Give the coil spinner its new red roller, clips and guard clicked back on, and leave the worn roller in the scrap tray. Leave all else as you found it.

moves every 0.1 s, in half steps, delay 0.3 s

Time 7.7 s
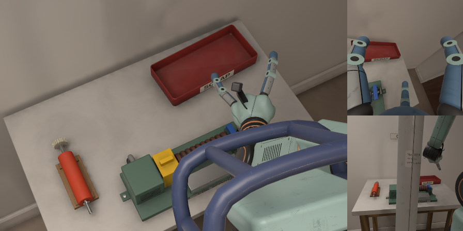C561 R540750404506529595600502493142t500418647i571541647m429541647e565657312

hold
B500499503
B501498509
B502496518
B502494528
B503492538
B504490546
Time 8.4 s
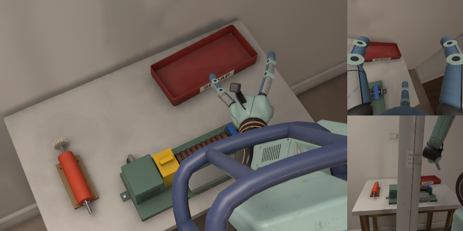C561 R539750404504529596600502495142t500418647i571541647m429541647e565657312

B504488553
B505487560
B506486566
B507485572
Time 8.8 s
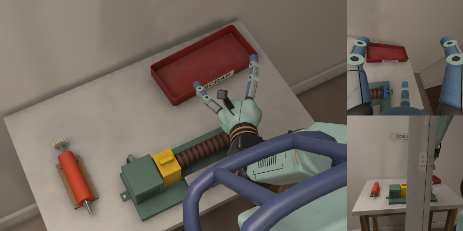C561 R528750401493529595600502507142t500418647i571541647m429541647e565657312

B507484577
B507483578
B507482581
B507483582
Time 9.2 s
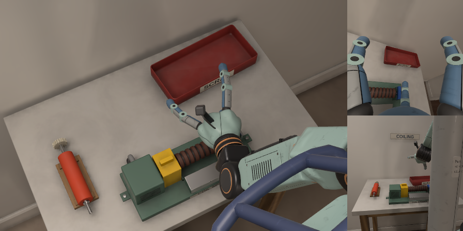C561 R510750391471529591595502530142t500418647i571541647m429541647e567657314

B507483582
B507483580
B507483576
B507484573
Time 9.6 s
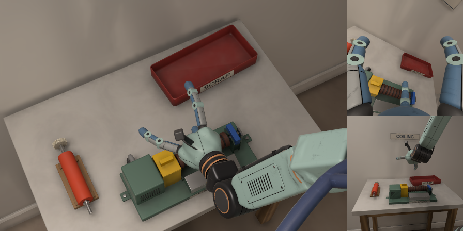C561 R494750376449529581585502552142t500418647i571541647m429541647e568657315

B506485569
B506487563
B505488557
B504490549
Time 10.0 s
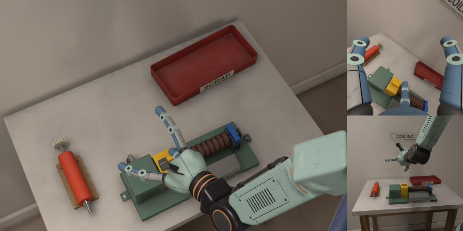C561 R484750362434529570573502568142t500418647i571541647m429541647e568657317

B503491542
B503493533
B502495524
B501497514
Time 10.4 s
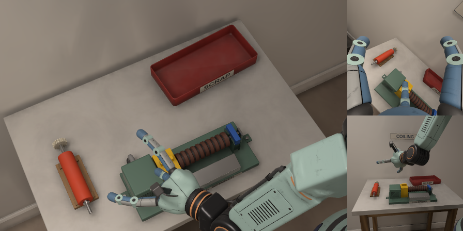C561 R477750347423529557560502580142t500418647i571541647m429541647e568657318

hold
hold
hold
hold
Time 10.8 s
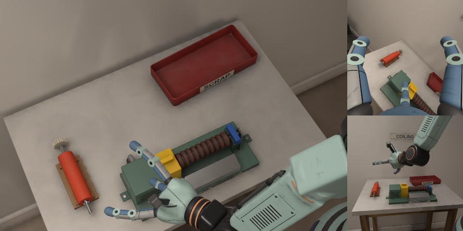C561 R475750343420529553556502583142t500418647i571541647m429541647e568657318

Rt500496498i494497500m506497500
Ri486492503m514492503
Ri485491503m515491503
Ri485491501m515491501
Ri488493499m512493499
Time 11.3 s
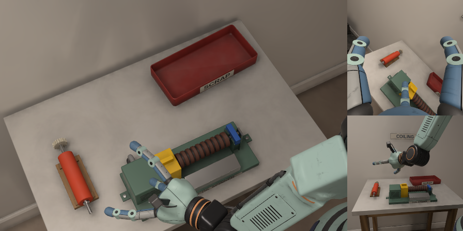C561 R475750343420529553556502583142t500416646i567539647m433539647e568657318

Ri489494498m511494498
Ri492495498m508495498
hold
hold
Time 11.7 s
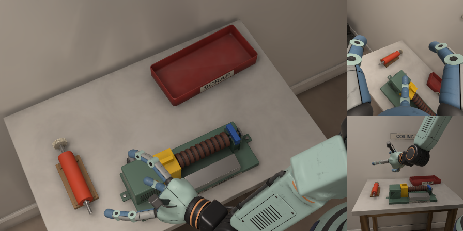C561 R475750343420529553556502583116t500414645i549528649m451528649e568657318

hold
Ri499500500m501500500
hold
R501500502
R502502514502500491500
R503506526502500483500
R505508542503498474500
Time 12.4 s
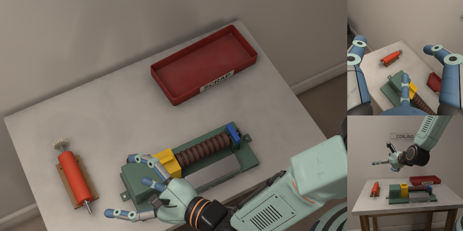C561 R475750343420529553556502583107t500414645i543525647m457525647e568657318

R509508549504496468500
R513510550501494465500
R517512547498492463500
R518514543499486465500
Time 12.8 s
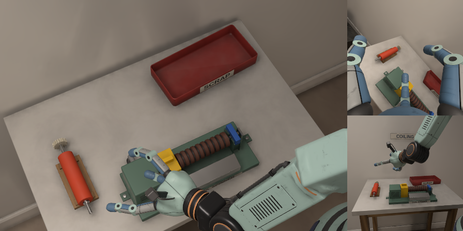C561 R476752350425539553554492584107t500414645i542525647m458525647e573655321

R518516537498482468500
R517518533496480470500
R515520527495478472500
R514522523491474475500
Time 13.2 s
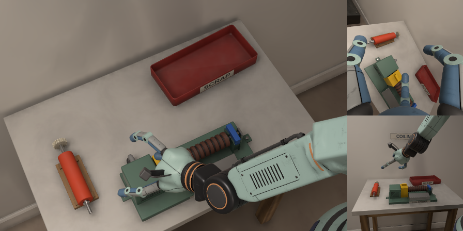C561 R480755360433558547543479588107t500414645i542525647m458525647e579654322

R514524521490474478500
R515524519491478482500
R507518512493480488500
R501514510494482493500
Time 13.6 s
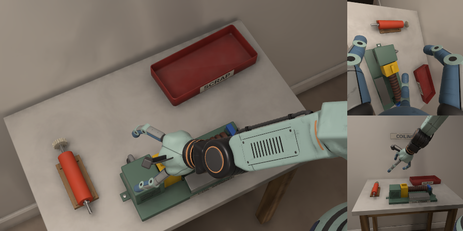C561 R483760365439572532522477595107t500414645i542525647m458525647e579654324

R501520512492478494500
R502528516490472494500
R503534520486468495500
R500534523485466498500
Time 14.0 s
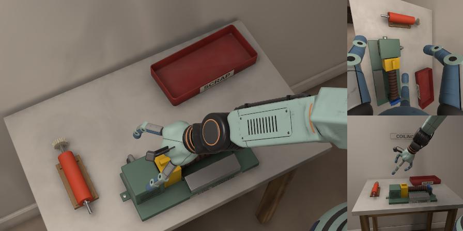C561 R484764367442579519506480598107t500414645i542525647m458525647e576655327

R500536523485466500500
R498538525485468506500
R499536527484470510500
R500536531485472514500
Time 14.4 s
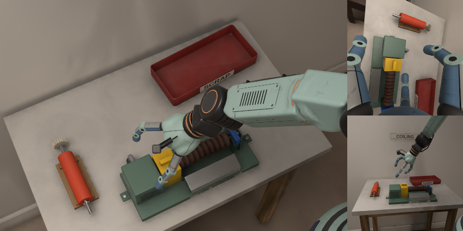C561 R484771371442582497481490598106t500414645i542525647m458525647e567659336

R500534531488476516500
R500526525489482513500
R502516514492488508500
R502506506
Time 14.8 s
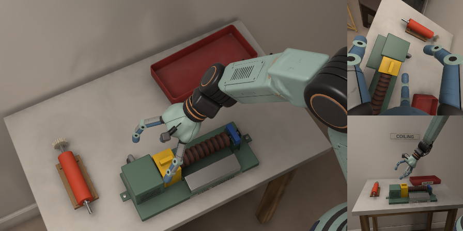C561 R484779376439575475461498592106t500414645i542525647m458525647e559667351

hold
hold
R507522504
R515546510500502500500
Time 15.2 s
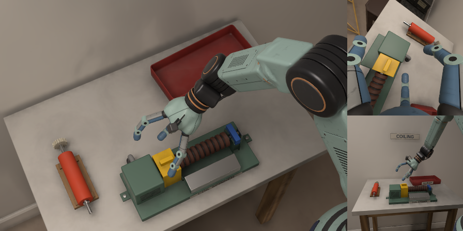C561 R484781379437571467454501589106t500414645i542525647m458525647e558671356

R521564515
R520570513500502500500
R512566507
R504556501502502499500
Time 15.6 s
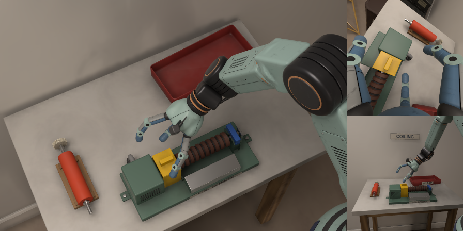C561 R486788380437571468455500589106t500414645i542525647m458525647e555675361

R503546495
R504534491
R504520493500500500500
hold
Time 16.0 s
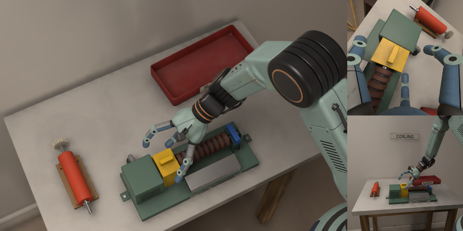C561 R488800382437571468455500590106t500414645i542525647m458525647e552681366

hold
hold
Rt500516503i482490500m518490500
Rt500532506i485491504m515491504
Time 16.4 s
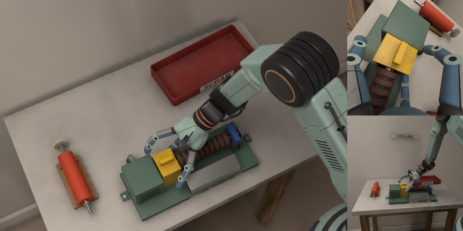C561 R489805381437571469456500590106t500414645i542525647m458525647e550683368

Rt500531504i475485494m525485494
Rt500527499i472484489m527484489
R500502500t500525496i472484489m527483487
Rt500532494m523480485
Rt500542492m519475484
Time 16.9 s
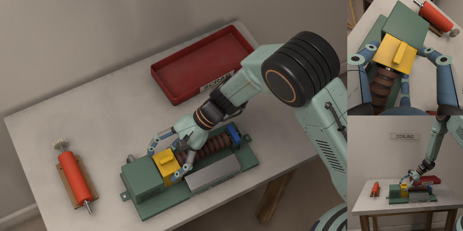C561 R489804381436571469456500590067t500439650i530517649m476517648e550683367

Rt500549489m516471482
Rt500549489m515469483
hold
hold
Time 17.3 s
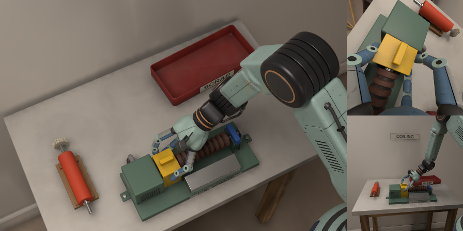C561 R489805380436571469456500590053t500441647i515517645m486516644e550683367

R501490502
R502482501
R502476501
R502474499
R499462498
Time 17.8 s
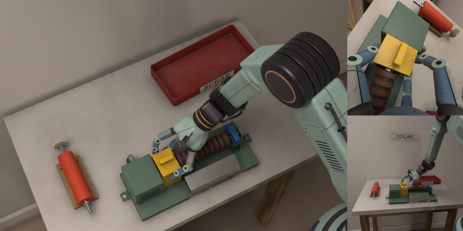C561 R489804380436571469456499590053t500442647i514518645m485517645e550683367

R500446500
R500434500
R500430500
R500442500
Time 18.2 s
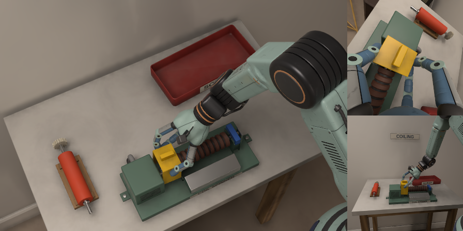C561 R489797380437571469456500590048t500443647i507518643m491517643e553679364

R500460500
R500480500
R500494500
hold
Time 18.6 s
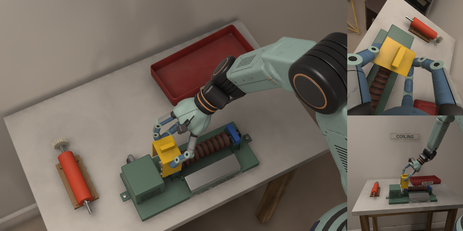C561 R489783380437571469456500590048t500443647i507518643m491517643e559671357

hold
R522500506500504500500
R551500511500510500500
R577498519500516500500
R595498522500518500500
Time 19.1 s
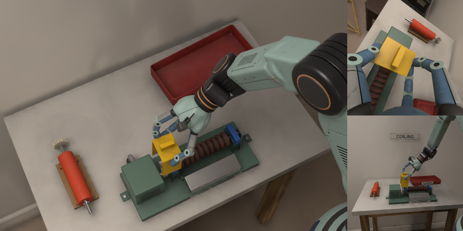C561 R491782381436571469457500590048t500443647i507518643m491517643e561669356

R602500524501520498500
R604502524501520498500
R604500526501520498500
R604500526499520498500
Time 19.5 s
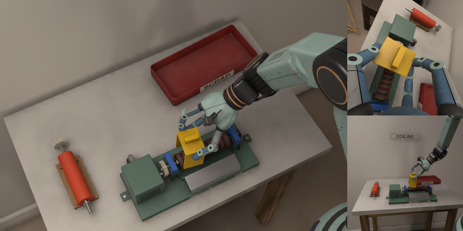C561 R510782386433571478469500595048t500443647i507518643m491517643e569665355

R606500525499522498500
R606500525501522498500
R606500525501520498500
R604502526501520498500
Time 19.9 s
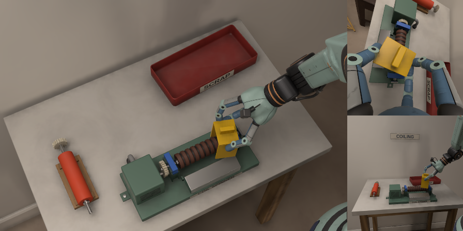C561 R532782392431571489484500599048t500443647i507518643m491517643e579662356

R604502524499522498500
R602506524499520498500
R589530522499518498500
R573558518501514498500
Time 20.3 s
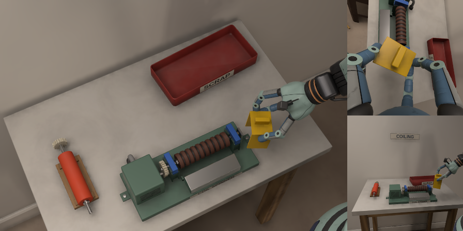C561 R555782399430572501500499600048t500443647i507518643m491517643e589661357

R542580511501508498500
R516588506499504498500
R502578501
R502562499
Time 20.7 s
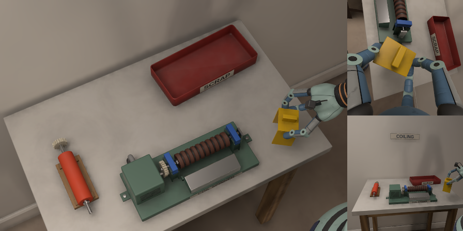C561 R570790403431572508510498599048t500443647i507518643m491517643e596664364

R502542499
R500528500
R499516498
hold
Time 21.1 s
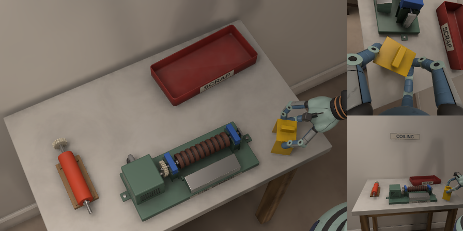C561 R571806403431572509511499599048t500443647i507518643m491517643e600675380

hold
hold
Rt500506502i516509500m490501499
Rt500489501i513507497m487507496
R500502500t500490501i513506496
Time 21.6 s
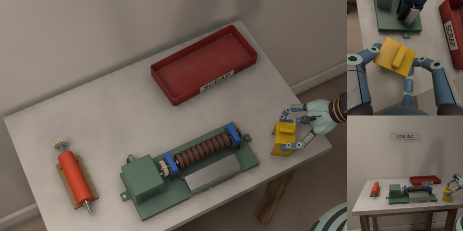C561 R571808403432572509511499599048t500443647i507518643m492517642e600678383

Rt500487500i514507496m487505495
Rt500488499i516505502m480507501
Rt500488498i513499505m485502506
Rt500488498i508495506m492497507
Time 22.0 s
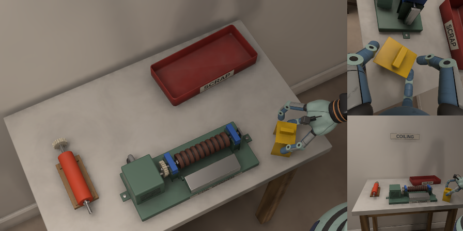C561 R571809403432573509511499599069t500434649i520525640m481523639e600679383

Rt500490497i503494504m497495506
Rt500494498i501495502m500495503
Ri500497501m500497502
hold
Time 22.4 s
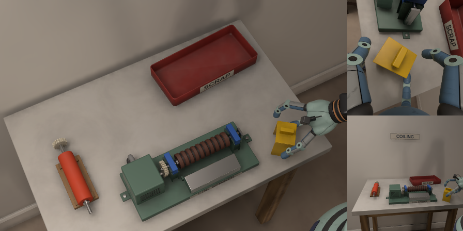C561 R571808403432573509511499599096t500417646i535524645m465524644e600678383

Rm500499501
hold
R499498504
R500492506
R501474504
R498454501
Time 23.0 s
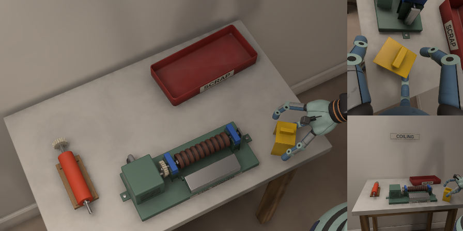C561 R571808403432573509511499599096t500415645i535521646m464521647e600678383

R485432498500496500500
R467422494500492500500
R439438487499484498500
R413466484499478498500
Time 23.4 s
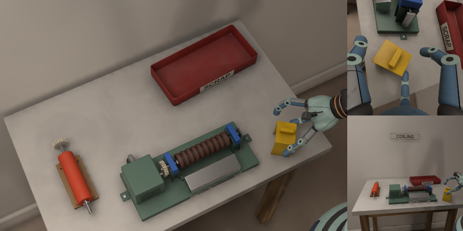C561 R570803404432573509511498599096t500415645i535521646m464521647e599674378

R400482483498476501500
R400488481499476502500
R399492479499476502500
R397496480501476502500
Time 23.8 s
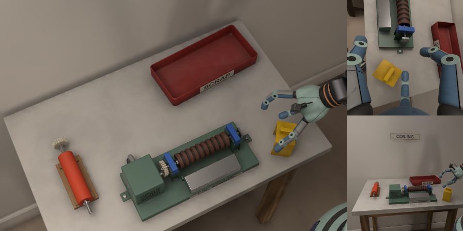C561 R558790401432574501500498600096t500415645i535521646m464521647e590665366

R396498482501478502500
R398502482499480502500
R398504482499480502500
R398506482499480502500
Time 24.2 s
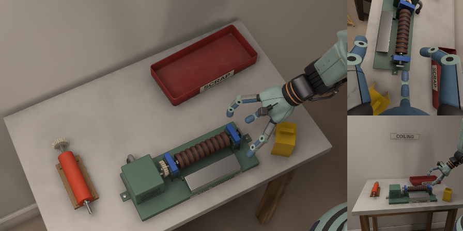C561 R533788395433573487480499598096t500415645i535521646m464521647e577666362

R398510482499482504500
R400514481499484504500
R402518481499486504500
R408528481499488502500
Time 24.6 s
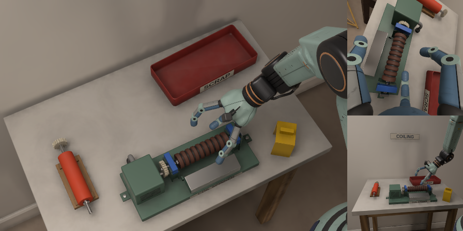C561 R514789391435573478467500595096t500415645i535521646m464521647e568669362

R441550489499492502500
R476568496
R497562497
R504540493
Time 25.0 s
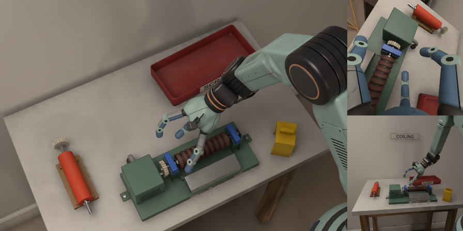C561 R491794385437571469456500590096t500415645i535521646m464521647e555678365

R505520495
hold
hold
hold
